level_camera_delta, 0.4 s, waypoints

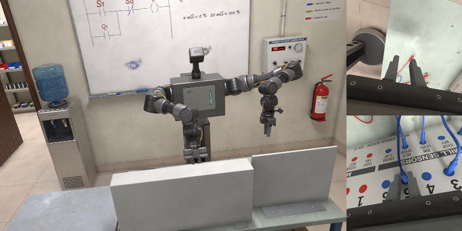R 51 731 998, 4 87 -50, 100 0 7, 16. L 507 749 1372, 0 100 0, 9 0 -100, 24. Base. Camera 960, -4 39 92, 100 9 0

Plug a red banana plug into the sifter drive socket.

R500489509500491500513 L500500500 B500500500
